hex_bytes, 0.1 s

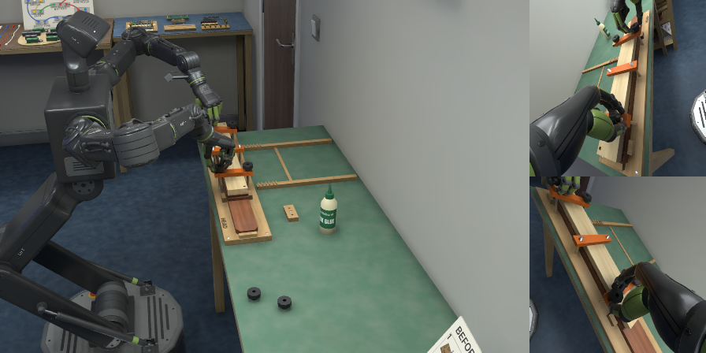R -142 811 1527, -1 100 0, 72 0 69, 24, tips 14 27 123, 24 66 125, 6 67 125, -10 43 56, -22 42 51. L -203 810 1842, 0 100 1, -70 0 71, 15, tips 16 -32 124, 24 -62 125, 6 -62 126, -10 -40 63, -21 -39 57. Base. Camera 916, 0 48 87, 100 0 0

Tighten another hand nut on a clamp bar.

80080080080F80A9FEE7E8008008008008008008008008008008008008008008007FD8058037FC7F99F9CFB800800800800800800800800800800800800800800800800800800
